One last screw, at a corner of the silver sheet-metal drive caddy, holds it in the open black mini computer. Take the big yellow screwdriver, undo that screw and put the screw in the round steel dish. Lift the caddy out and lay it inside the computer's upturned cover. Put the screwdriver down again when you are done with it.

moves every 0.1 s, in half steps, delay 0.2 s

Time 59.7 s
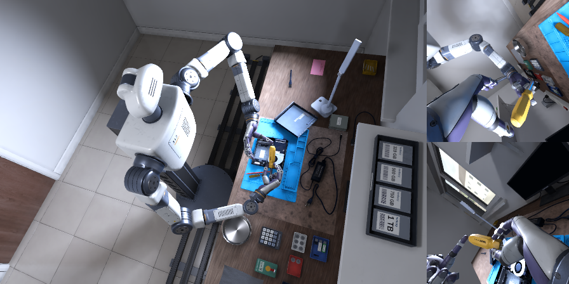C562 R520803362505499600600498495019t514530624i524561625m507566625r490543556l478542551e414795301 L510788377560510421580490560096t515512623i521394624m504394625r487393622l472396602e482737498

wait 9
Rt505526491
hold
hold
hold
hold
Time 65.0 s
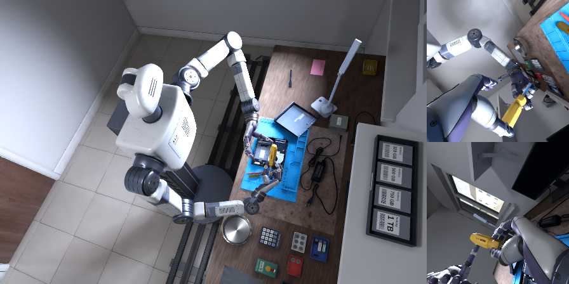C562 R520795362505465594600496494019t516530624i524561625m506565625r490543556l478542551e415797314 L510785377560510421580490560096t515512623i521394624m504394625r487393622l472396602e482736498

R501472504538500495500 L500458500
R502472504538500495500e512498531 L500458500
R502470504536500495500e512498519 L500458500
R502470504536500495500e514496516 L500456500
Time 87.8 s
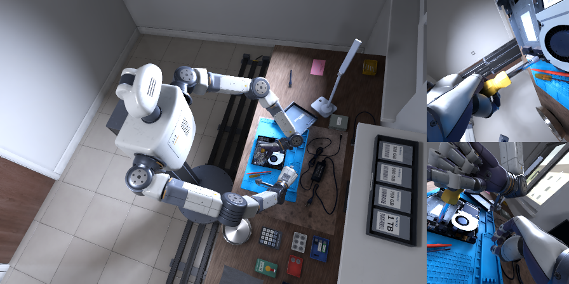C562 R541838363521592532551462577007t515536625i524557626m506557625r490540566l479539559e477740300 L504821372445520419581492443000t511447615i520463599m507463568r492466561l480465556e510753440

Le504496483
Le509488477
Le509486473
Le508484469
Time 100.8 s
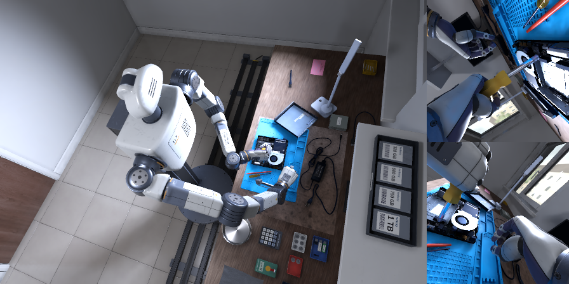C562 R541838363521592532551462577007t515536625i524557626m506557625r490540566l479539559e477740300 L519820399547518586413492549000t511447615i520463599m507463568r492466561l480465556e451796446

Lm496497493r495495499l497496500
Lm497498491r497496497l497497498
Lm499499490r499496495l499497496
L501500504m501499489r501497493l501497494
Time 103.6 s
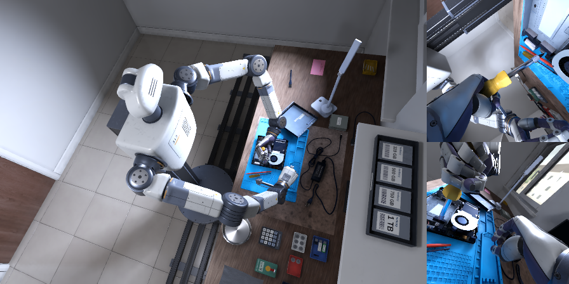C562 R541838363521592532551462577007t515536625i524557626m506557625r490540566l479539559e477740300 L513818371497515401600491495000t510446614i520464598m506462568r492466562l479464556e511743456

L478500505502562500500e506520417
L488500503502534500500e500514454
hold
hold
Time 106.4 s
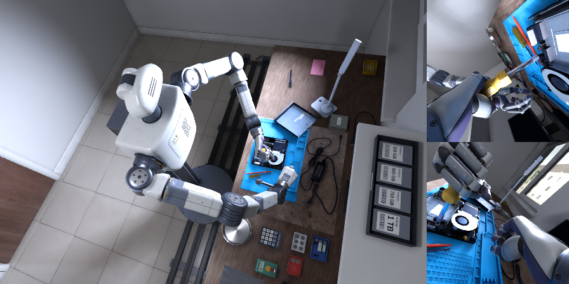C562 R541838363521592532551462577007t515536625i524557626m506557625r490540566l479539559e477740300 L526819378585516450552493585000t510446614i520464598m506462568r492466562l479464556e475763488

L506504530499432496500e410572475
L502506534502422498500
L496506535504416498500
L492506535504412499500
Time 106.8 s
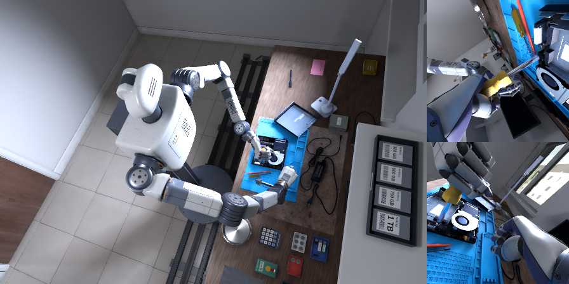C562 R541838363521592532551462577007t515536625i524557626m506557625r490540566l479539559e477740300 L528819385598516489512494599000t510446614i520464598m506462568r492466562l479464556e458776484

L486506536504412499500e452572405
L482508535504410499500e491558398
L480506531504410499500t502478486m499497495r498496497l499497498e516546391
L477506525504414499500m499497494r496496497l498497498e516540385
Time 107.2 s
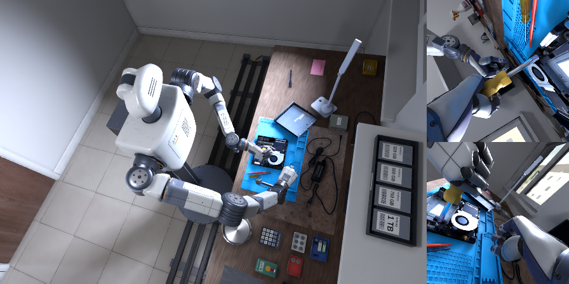C562 R541838363521592532551462577007t515536625i524557626m506557625r490540566l479539559e477740300 L526820393588518545456493589000t510446614i520464598m506462568r492466562l479465556e450789467

L476506519506428499500m498498493r496496497l497497498e503532399
L479506513506446499500m499498491r497496496e496522420
L487504508506470501500m500499490r500497495l500497496
L493504505504488501500m501499490r502497494l503496495
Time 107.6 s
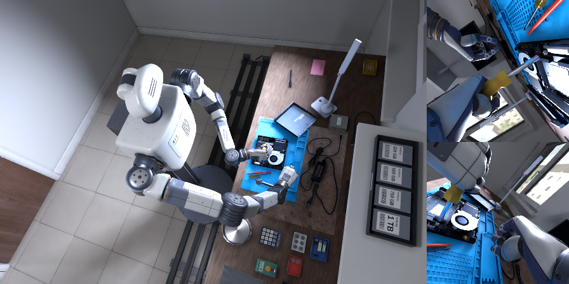C562 R541838363521592532551462577007t515536625i524557626m506557625r490540566l479539559e477740300 L520820399554518583417493555000t508445614i519465597m504462568r488465563l476464557e451796448

hold
hold
Lm501497494r501496496l502497497
L500500502m501497493r502495496l502496496e510498503
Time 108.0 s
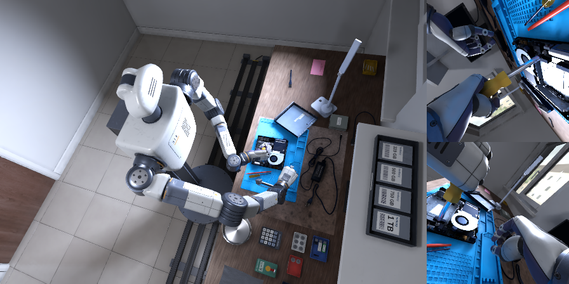C562 R541838363521592532551462577007t515536625i524557626m506557625r490540566l479539559e477740300 L519820400546518587412493547000t508445614i519465597m505462568r490466562l478464556e451796446

L500492502m502498492e527492507
L504488499504510499500m502499490r502496496e535486524
L512488497502530500500r501496495l501497495e530480549
L519494488502556500500r500497494e527468583
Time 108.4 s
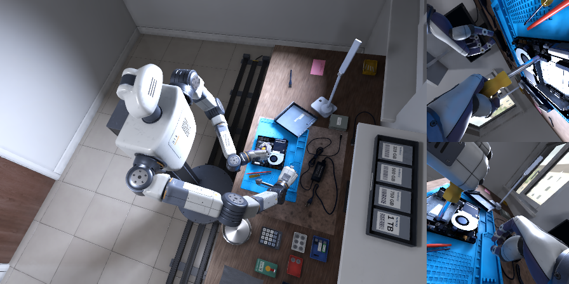C562 R541838363521592532551462577007t515536625i524557626m506557625r490540566l479539559e477740300 L519819400546517587412492548000t508445614i519465597m506462568r491465562l478464556e455795448

L524496481500582500500e537448616
L525498473500598498500
L522500467498606500500
L518500464498608500500
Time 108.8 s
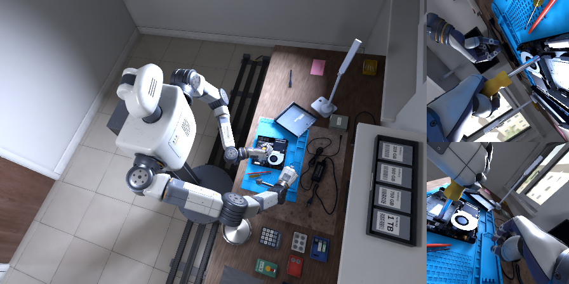C562 R541838363521592532551462577007t515536625i524557626m506557625r490540566l479539559e477740300 L524818396578515561440492579000t508445614i519465597m506462568r491466562l478464556e462786468

L509498461498608500500
L501500464500598502500
L494502469502584502500e559420535
L493502475502572502500e574424511
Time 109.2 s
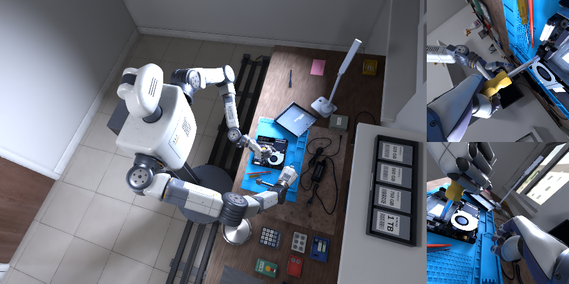C562 R541838363521592532551462577007t515536625i524557626m506557625r490540566l479539559e477740300 L528817387599515504497493600000t509445614i519465597m506462568r491466562l478464556e470771483

L495500476500568502500e584426491
L493500477500566502500e584430479
L489502479500566502500e584434463
L483500478500570500500e586438447
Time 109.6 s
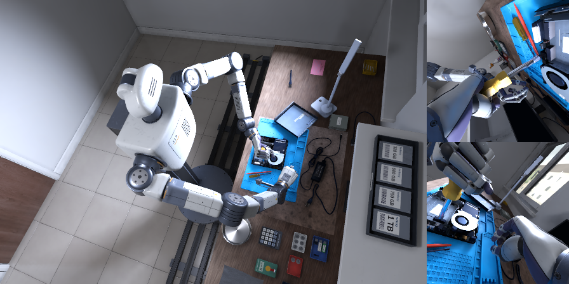C562 R541838363521592532551462577007t515536625i524557626m506557625r490540566l479539559e477740300 L526818379585515449552492585000t509445614i519465597m506462568r491466562l478464556e487753486

L477500477500584500500
L471500475502598500500
L465500482502608500500e577472390
L462500489504610501500e556500386
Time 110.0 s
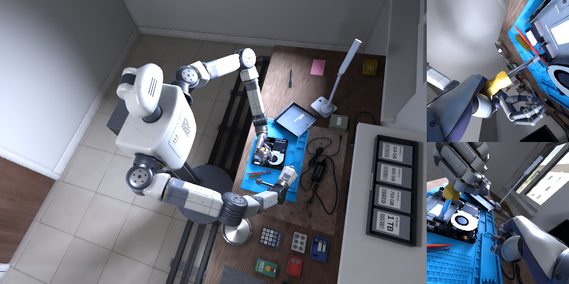C562 R541838363521592532551462577007t515536625i524557626m506557625r490540566l479539559e477740300 L520818374550514415586492550000t508445614i519465597m506462568r491466562l478464556e503742473

L457502497504610501500e539520380
L460500501504604499500
L466500504502588500500e518526385
L478498503502566500500e507522412
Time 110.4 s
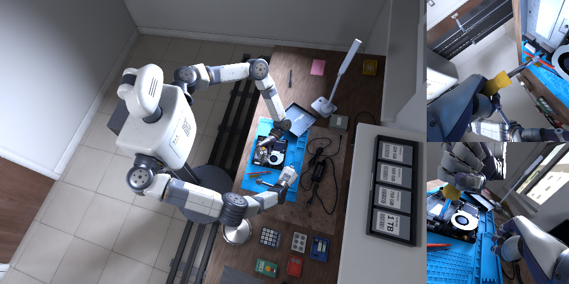C562 R541838363521592532551462577007t515536625i524557626m506557625r490540566l479539559e477740300 L511818372489515402599491488000t508445614i519465597m506462568r491466562l478464556e511743456

L486500504502538502500
hold
L496500501500504500500
hold
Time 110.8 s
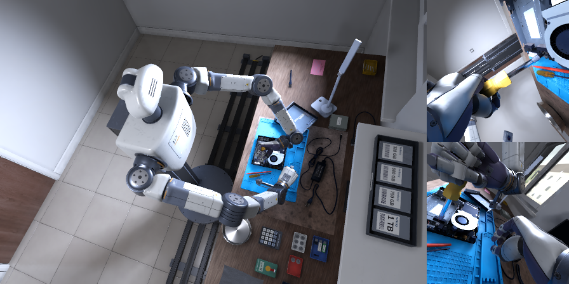C562 R541838363521592532551462577007t515536625i524557626m506557625r490540566l479539559e477740300 L505818373447516417583492445000t508445614i519465597m506462568r491466562l478464556e513747439

hold
L500500498500500502500
L500500498500502502500
L500504498500502502500
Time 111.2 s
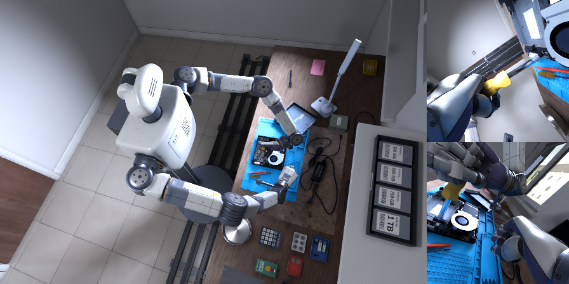C562 R541838363521592532551462577007t515536625i524557626m506557625r490540566l479539559e477740300 L504818373445516418582492444000t508445614i519465597m506462568r491466562l478464556e513747438

L500506500
L500508500
L502506498500498500500
L505506495502484500500
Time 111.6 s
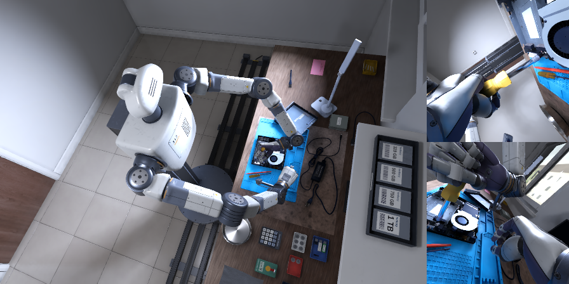C562 R541838363521592532551462577007t515536625i524557626m506557625r490540566l479539559e477740300 L504819373444515418582493443000t508445614i519465597m506462568r491466561l478464556e513749437

L511506495500466500500
L522504495500442500500
L530504496498424500500e480492609
L534504500498414500500e467494621
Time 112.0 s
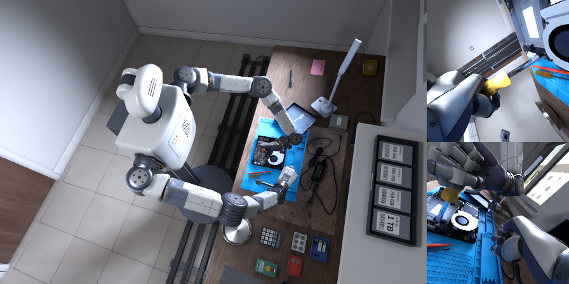C562 R541838363521592532551462577007t515536625i524557626m506557625r490540566l479539559e477740300 L506820372453516413587493451000t508445614i519465597m506462568r491466561l478464556e512748441

L532504502498412500500e456498616
L533504508498412498500
L534504512498412498500
L533504518498412498500
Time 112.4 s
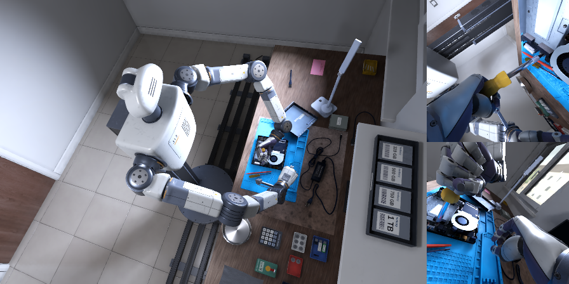C562 R541838363521592532551462577007t515536625i524557626m506557625r490540566l479539559e477740300 L515819370511516402599493510000t508445614i519465597m506462568r491466561l478464556e504747468

L529504521498414498500
L523504525498420498500e407552564
L519504526498428498500e411554546
L515504524500434498500e407562530
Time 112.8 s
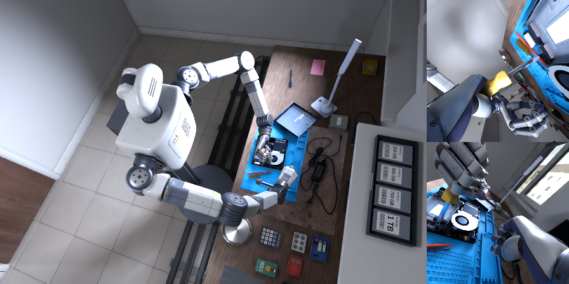C562 R541838363521592532551462577007t515536625i524557626m506557625r490540566l479539559e477740300 L523819374563516424577493563000t508445614i519465597m506462567r491466561l478465556e488754483

L511504523500438500500e391576518
L507504523500440498500e375586504
L505502526500438498500e373586488
L504502528500434498500e388578472
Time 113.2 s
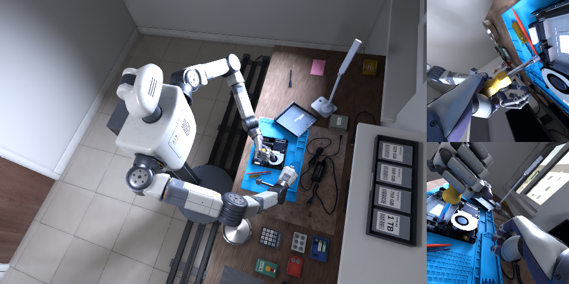C562 R541838363521592532551462577007t515536625i524557626m506557625r490540566l479539559e477740300 L526819379587516454548494588000t508445614i519465597m506462567r491466561l478465556e475763487

L502504528502430498500
L498504531502424500500
L494504533502418500500
L488504534502414500500e467560413
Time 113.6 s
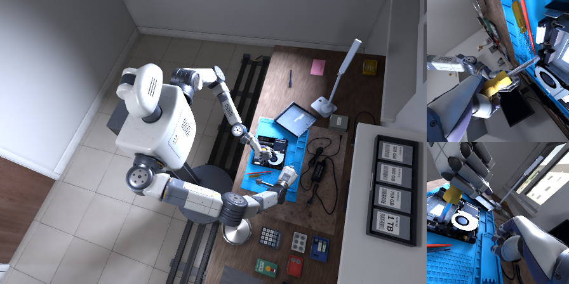C562 R541838363521592532551462577007t515536625i524557626m506557625r490540566l479539559e477740300 L528819386599515500501494600000t508445614i519465597m506462567r491466561l478465556e450781480

L484504532502412500500e515548407
L479504529502412500500e538540400
L477504525502412500500e528538388
L476504519504424499500e513532394
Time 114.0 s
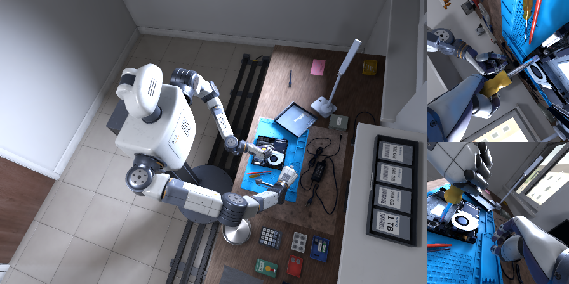C562 R541838363521592532551462577007t515536625i524557626m506557625r490540566l479539559e477740300 L525819394583516553447494584000t508445614i519465597m506462567r491466561l478465556e449791463

L479504513504442499500e501522413
L485504508504464499500
hold
hold
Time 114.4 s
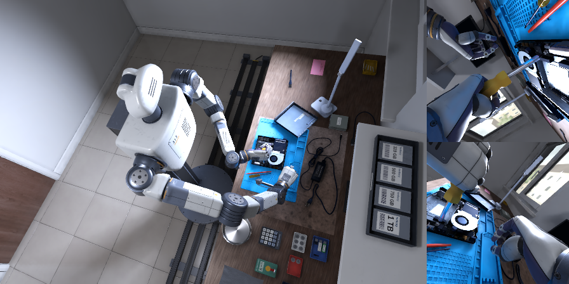C562 R541838363521592532551462577007t515536625i524557626m506557625r490540566l479539559e477740300 L520819399550516585415494552000t508445614i519465597m506462567r491466561l478465556e450796447

hold
L500496502e519496504
L502488500502502502500e536490514
L510486497502520500500e537484538
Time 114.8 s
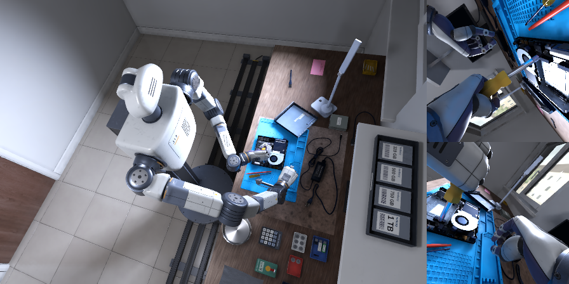C562 R541838363521592532551462577007t515536625i524557626m506557625r490540566l479539559e477740300 L519819399547516587413494548000t508445614i519465597m506462567r491466561l478465556e451796446

L515490492502542500500e528476565
L520496485502570500500e531458603
L525496477500592500500
L522498469498602500500
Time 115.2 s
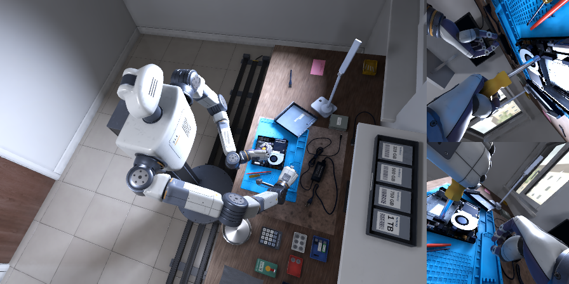C562 R541838363521592532551462577007t515536625i524557626m506557625r490540566l479539559e477740300 L521818398558515580420493559000t508445614i519465597m506462567r491466561l478465556e456793453

L520500465498606500500
L511500460498608500500
L505498461500606500500
L498500466500592502500e559414549
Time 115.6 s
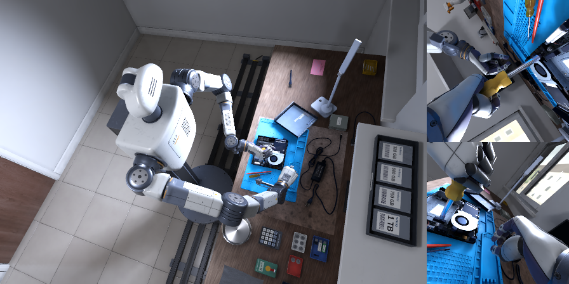C562 R541838363521592532551462577007t515536625i524557626m506557625r490540566l479539559e477740300 L527817390594515529471493596000t508445614i519465597m506462567r491466561l478465556e465779476

L495502472502578502500e569420521
L495502474500570502500e581424500
L493502477500566502500e585428483
L489502477500568502500e587432469
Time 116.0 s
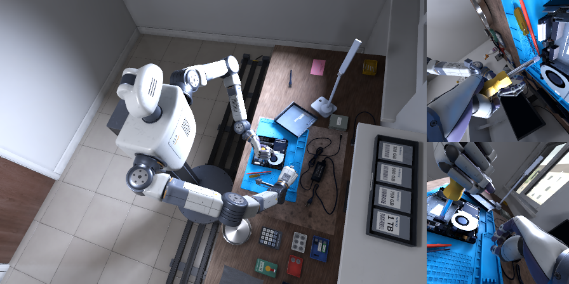C562 R541838363521592532551462577007t515536625i524557626m506557625r490540566l479539559e477740300 L527817381594514468533493594000t508445614i519465597m506462567r491466561l478465556e477762487

L485500478500570500500e587434455
L481498478500578500500
L475500477502590502500
L469500480502600502500
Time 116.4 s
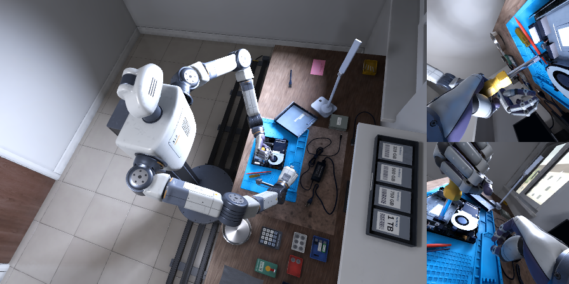C562 R541838363521592532551462577007t515536625i524557626m506557625r490540566l479539559e477740300 L523817376571514431571493570000t508445614i519465597m506462567r491466561l478465556e493748482

L464500484502608500500e564488385
L461500493502608500500e546512383
L458502499504608499500e534524373
L462500505504598501500
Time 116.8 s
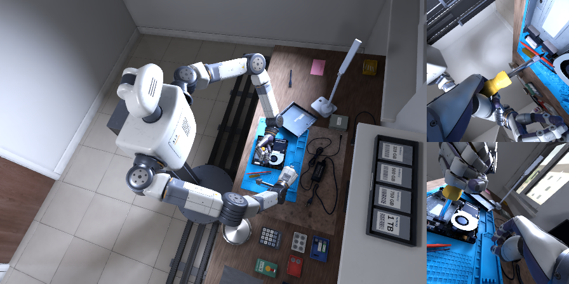C562 R541838363521592532551462577007t515536625i524557626m506557625r490540566l479539559e477740300 L514817371506514401600492505000t508445614i519465597m506462567r491466561l478465556e510742459

L472498504502578502500e511524394
L482498502502552500500e501522431
L490500501500526500500
hold
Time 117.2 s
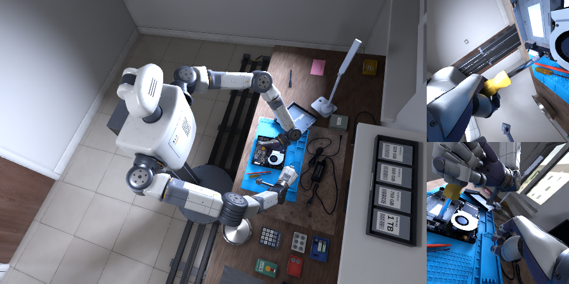C562 R541838363521592532551462577007t515536625i524557626m506557625r490540566l479539559e477740300 L506818373450515415586493449000t508445614i519465597m506462567r491466561l478465556e513747439

hold
hold
L500500500
L500502500
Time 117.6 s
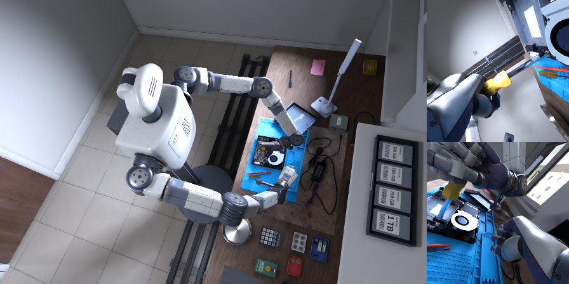C562 R541838363521592532551462577007t515536625i524557626m506557625r490540566l479539559e477740300 L505818373444515418582493443000t508445614i519465597m506462567r491466561l478465556e513748437

L498506502
L498508500
L500508500
L502506498500498500500
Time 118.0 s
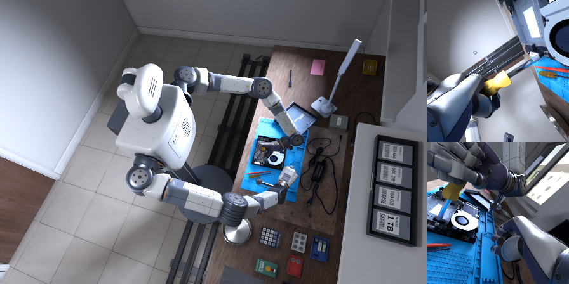C562 R541838363521592532551462577007t515536625i524557626m506557625r490540566l479539559e477740300 L504819373444515418582493443000t508445614i519465597m506462567r491466561l478465556e512749437

L506504497502484500500
L511504495500466500500
L522504495500442500500
L528504496498424500500
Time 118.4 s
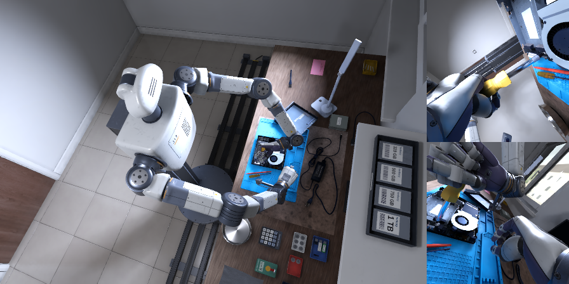C562 R541838363521592532551462577007t515536625i524557626m506557625r490540566l479539559e477740300 L505819372450516415585493448000t508445614i519465597m506462567r491466561l478465556e512748441

L532504500498414500500e467492621
L534504502498412500500
L535504506498412500500
L534504512498410498500
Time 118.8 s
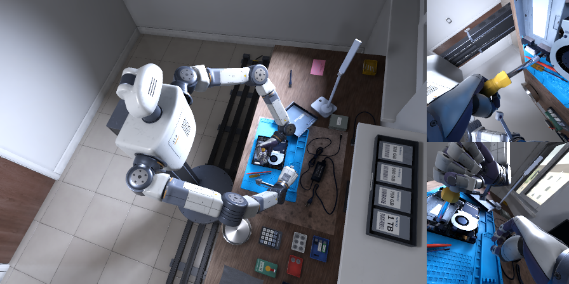C562 R541838363521592532551462577007t515536625i524557626m506557625r490540566l479539559e477740300 L511819371489516402599493488000t508445614i519465597m506462567r491466561l478465556e509747457

L531502518498412498500
L529502523498414498500
L525502523498420498500e411548562
L519504524500428500500e415550543
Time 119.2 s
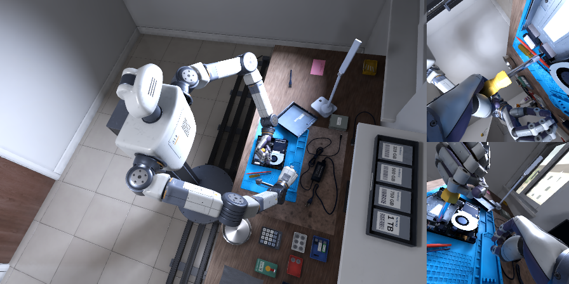C562 R541838363521592532551462577007t515536625i524557626m506557625r490540566l479539559e477740300 L520819372546516413589493546000t508445614i519466597m506462567r491466561l478465556e496750477

L513504525500434500500e413556529
L509504523500438500500e407564518
L505502524500440498500e400570507
L505502526500438498500e400572492
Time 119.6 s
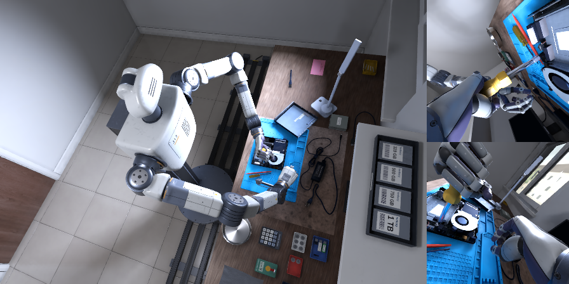C562 R541838363521592532551462577007t515536625i524557626m506557625r490540566l479539559e477740300 L526819378582515445556494583000t508445614i519466597m506462567r491466561l478465556e480759487

L504502528500430500500e408572475
L502502532502424500500e422572459
L496504533502418500500e428574441
L492504533502414500500
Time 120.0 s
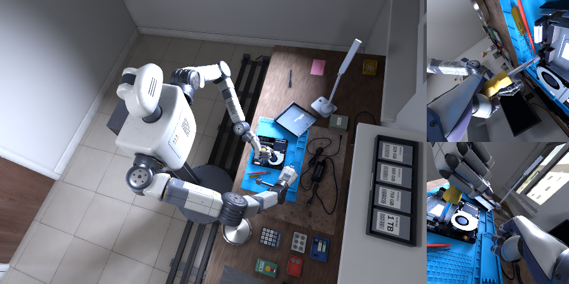C562 R541838363521592532551462577007t515536625i524557626m506557625r490540566l479539559e477740300 L528819384598515484517494598000t508445614i519466597m506462567r491466561l478465556e462773486

L486504534502410502500e443574402
L480504531502410502500e483560395
L477504527502412500500e515546391
L477504523502416500500e518538389
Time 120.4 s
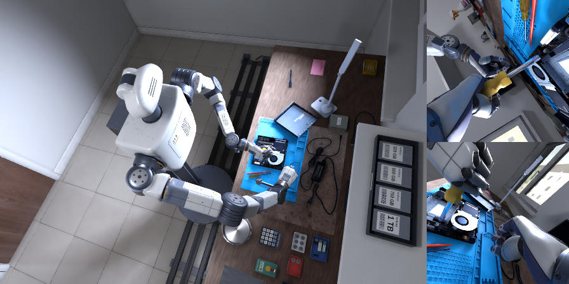C562 R541838363521592532551462577007t515536625i524557626m506557625r490540566l479539559e477740300 L527819392591516538462493592000t508445614i519466597m506462567r491466561l478465556e449787472

L478504517502430500500e506530401
L479504511502448500500e498520422
L487504506502470500500
hold
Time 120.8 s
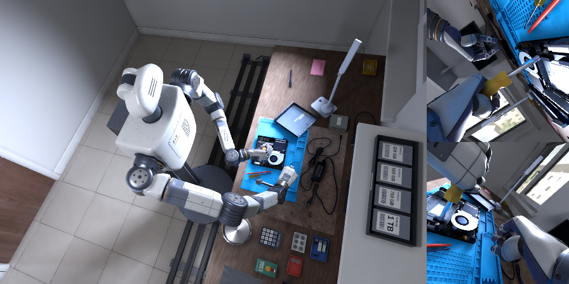C562 R541838363521592532551462577007t515536625i524557626m506557625r490540566l479539559e477740300 L521819399558516580420493559000t508445614i519466597m506462567r491466561l478465556e451795452

hold
L500502500
L500494500e519496504
L502488500502504500500e534490514
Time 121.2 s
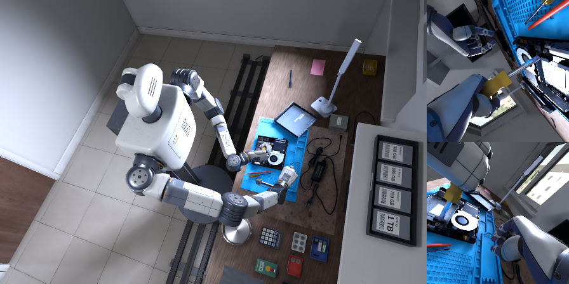C562 R541838363521592532551462577007t515536625i524557626m506557625r490540566l479539559e477740300 L519819400547516587413494548000t508445614i519466597m506462567r491466561l478465556e451796446

L510486497502520500500e535484538
L515490492500542500500e528476565
L520494485500570500500e531458601
L525498477500592500500e544434627
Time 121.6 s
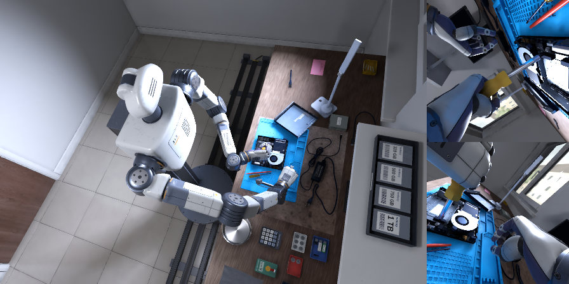C562 R541838363521592532551462577007t515536625i524557626m506557625r490540566l479539559e477740300 L520818399551515585415493552000t508445614i519466597m506462567r491466561l478465556e455794449

L522500469500602500500
L520500465500606500500
L511500460498608500500
L505498461498606500500
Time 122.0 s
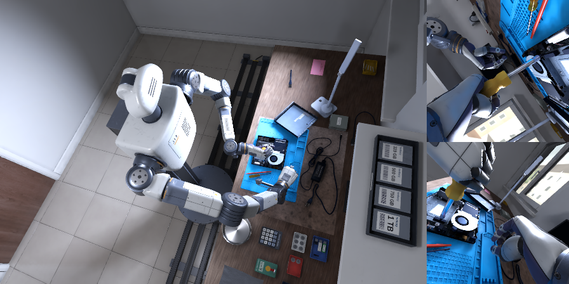C562 R541838363521592532551462577007t515536625i524557626m506557625r490540566l479539559e477740300 L526817393588515545455493589000t508445614i519466597m506462567r491466561l478465556e463783471

L496500466500594502500e557412549
L493504475502576502500e567422522
L493502477502568502500e579426500
L493502477500568502500e585428483
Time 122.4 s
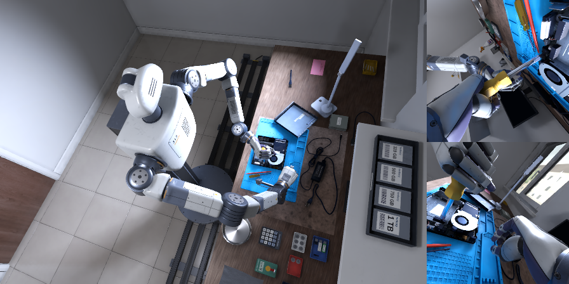C562 R541838363521592532551462577007t515536625i524557626m506557625r490540566l479539559e477740300 L527817382595514473528493596000t508445614i519466596m506462567r491466561l478465556e477761487

L491502477500568502500e587430469
L487502477502568502500e587436453
L481500478502576500500
L473500477500590500500
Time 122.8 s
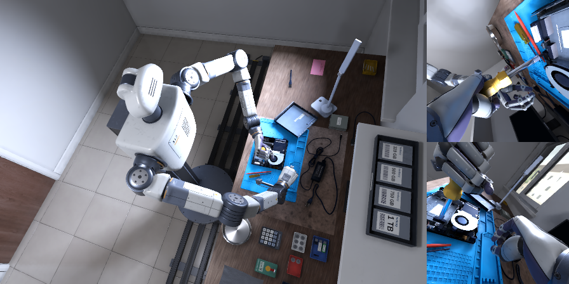C562 R541838363521592532551462577007t515536625i524557626m506557625r490540566l479539559e477740300 L524817376574514435567493574000t508445614i519466596m506462567r491466561l478465556e493748482

L467500480502602502500
L464500486504606501500e564488387
L461500493504608501500e544514386
L458502499502608502500e532526373
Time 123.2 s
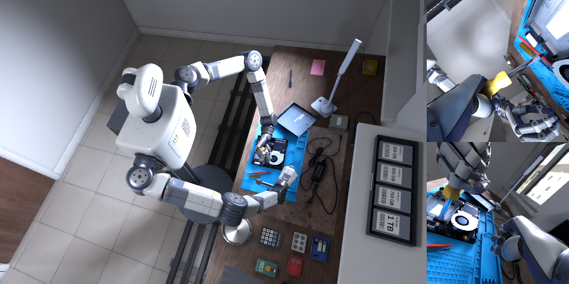C562 R541838363521592532551462577007t515536625i524557626m506557625r490540566l479539559e477740300 L517817372524514404597493523000t508445614i519466596m506462567r491466561l478465556e509741464

L462500505502598500500
L472498505502578500500e513522394
L484498504502552500500e501520431
L490500501
